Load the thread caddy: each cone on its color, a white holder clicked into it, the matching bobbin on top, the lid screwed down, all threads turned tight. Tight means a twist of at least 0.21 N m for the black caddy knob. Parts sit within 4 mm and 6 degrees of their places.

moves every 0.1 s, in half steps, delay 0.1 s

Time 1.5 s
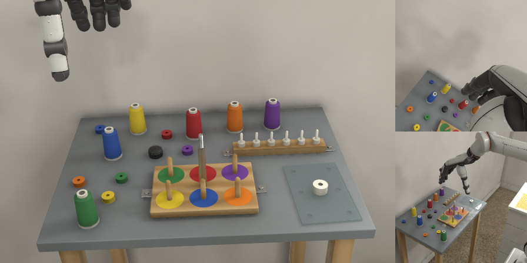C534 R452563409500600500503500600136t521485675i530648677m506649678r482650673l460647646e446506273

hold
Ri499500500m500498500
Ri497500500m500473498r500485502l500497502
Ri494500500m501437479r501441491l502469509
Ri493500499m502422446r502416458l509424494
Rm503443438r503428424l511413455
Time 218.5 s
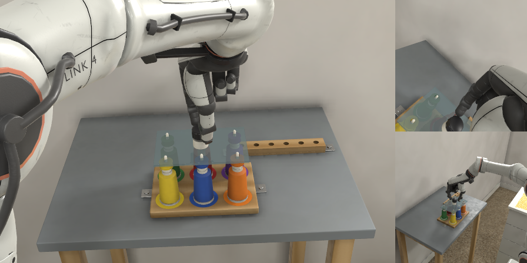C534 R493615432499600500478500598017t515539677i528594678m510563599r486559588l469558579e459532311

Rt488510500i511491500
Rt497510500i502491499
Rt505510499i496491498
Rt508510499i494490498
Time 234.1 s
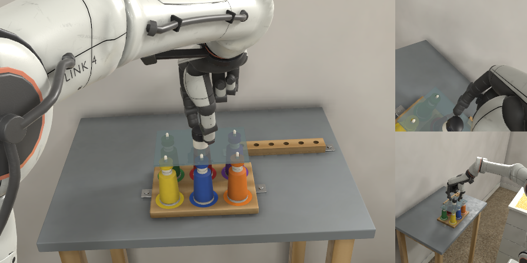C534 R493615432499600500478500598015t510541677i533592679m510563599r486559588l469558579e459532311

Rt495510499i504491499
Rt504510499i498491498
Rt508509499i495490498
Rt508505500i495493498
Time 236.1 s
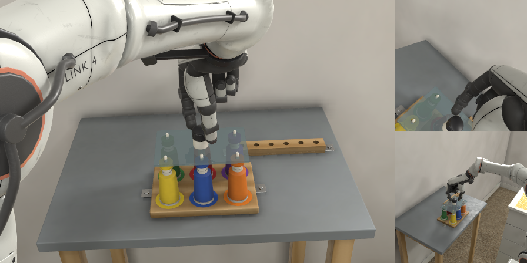C534 R493616432499600500478500598012t506543677i537591679m510563599r486559588l469558579e459532311

Rt501510499i500491498
Rt507510499i495490498
Rt509506500
Ri495493499
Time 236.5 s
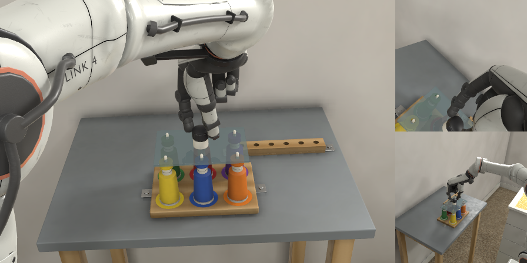C534 R493616432499600500479500598000t503553676i540583678m510563599r486559588l469558579e459532311

Rt509503500i495494498
Rt510503499i494495497
Rt511502498i492496497
Rt512503498i491496497
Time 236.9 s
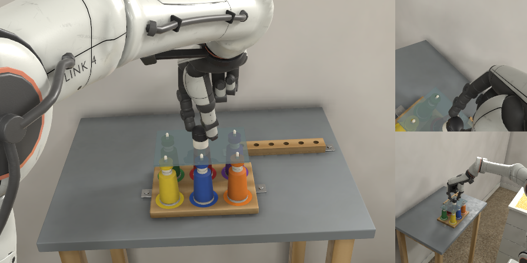C534 R493616432499600500478500598003t506549677i536585679m510563599r486559588l469558579e459532311

R500498498t513504498i491494497
Rt513506498i492493497
Rt511508498i494492498
Rt506500500i495499500
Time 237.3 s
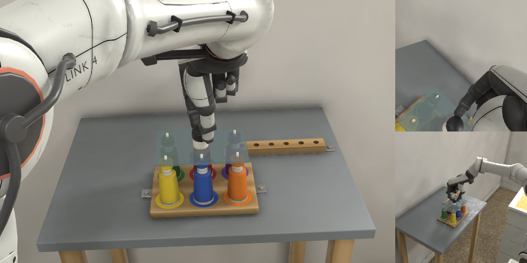C534 R493616432499600500478500598011t517544677i525591678m510563599r486559588l469558579e459532311

Rt503498500i498501500
Rt502495500i500503500
Rt499496500i503502500
Rt491499500i509500500
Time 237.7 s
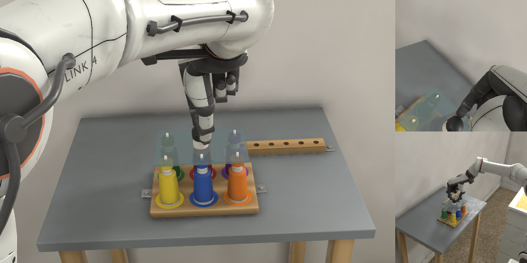C534 R493616432499600500478500598016t521540677i522593679m510563599r486559588l469558579e459532311

Rt484505500i516496500
Rt482509500i517492500
Rt488510499i511491499
Rt497510500i502491499
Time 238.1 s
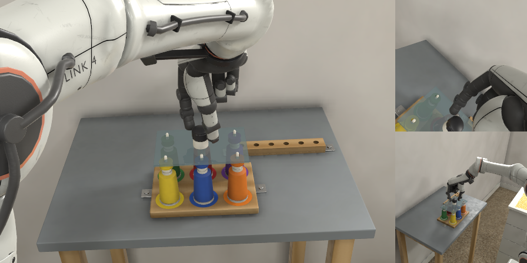C534 R493616432499600500478500598009t503545677i540589679m510563599r486559588l469558579e459532311

Rt505510499i496490498
Rt508509499i495490498
Rt508505500i495493498
Rt508504500i495494498
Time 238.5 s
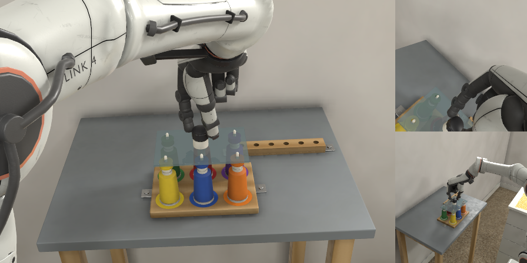C534 R493616432499600500478500598000t503552676i540583679m510563599r486559588l469558579e459532311

Rt509503500i494495498
Rt510503499i493495498
Rt512503498i492495497
Rt513504498i492495497
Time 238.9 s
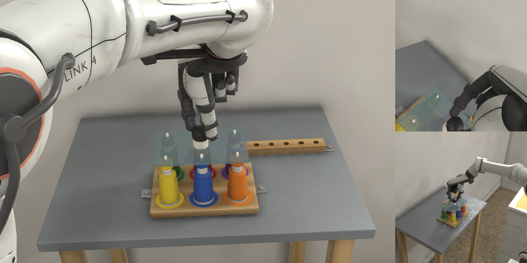C534 R493616432499600500478500598005t508548677i534587679m510563599r486559588l469558579e459532311

Rt513505498i492494497
Rt511507498i493493498
Rt509508498i495492498
Rt504498500i497501500
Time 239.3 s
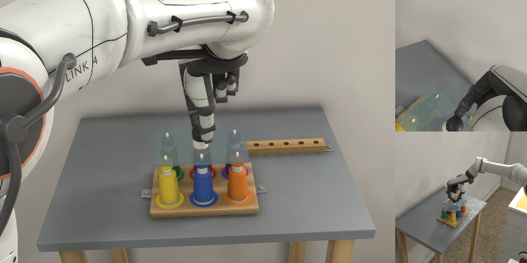C534 R493616432499600500478500598010t518544677i524590679m510563599r486559588l469558579e459532311

Rt502495499i499504499
Rt500495499i501504499
Rt494497500i506502500
Rt486502500i513498500
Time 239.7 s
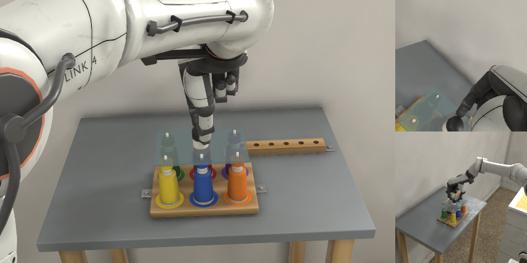C534 R493616432499600500478500598017t521540676i523594678m510563599r486559588l469558579e459532311

Rt482507500i517493500
Rt484510500i514491500
Rt493510500i506491500
Rt502510500i498491499
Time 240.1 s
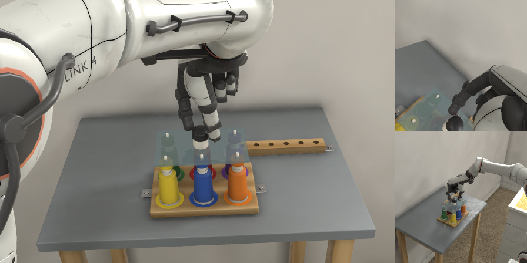C534 R493616432499600500478500598007t501547677i541587678m510563599r486559588l469558579e459532311

R500500498t508510499i494490498
Rt509506500i495493498
Rt508504500i496494498
Rt508503500i495495498
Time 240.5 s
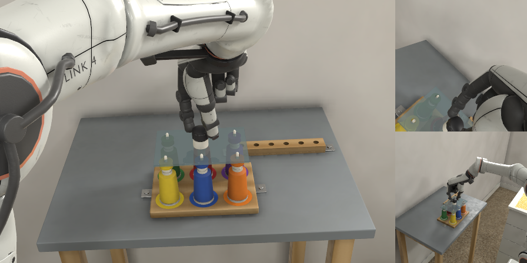C534 R493616432499600500478500598000t504553677i539583678m510563599r486559588l469558579e459532311

Rt510502499i494496498
Rt511502499i492496498
Rt513503498i492495497
Rt513504498i492494497
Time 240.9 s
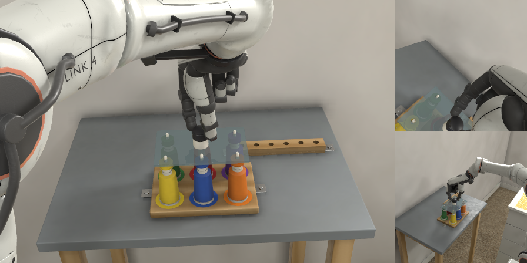C534 R493616432499600500478500598006t509548677i533587679m510563599r486559588l469558579e459532311

Rt513506498i493493497
Rt511507498i494492498
Rt506499500i496500500
Rt503497500i498502500
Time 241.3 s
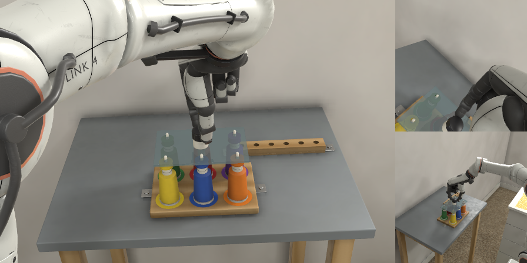C534 R494616432499600500478500598012t519544677i523591679m510563599r486559588l469558579e459532311

R498498498t502496500i500504500
Rt497497499i503502499
Rt489500500i510500500
Rt483505500i516495500
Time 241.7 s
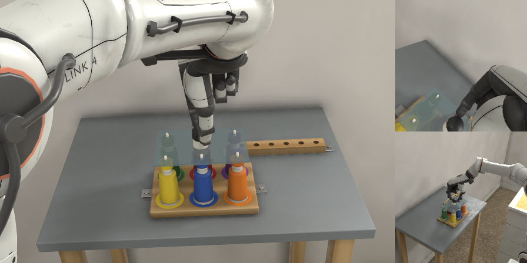C534 R493616432499600500478500598017t519540676i524594678m510563599r486559588l469558579e459532311

Rt483509500i517491500
Rt490510499i510491499
Rt499510500i501491499
Rt506510499i495491498
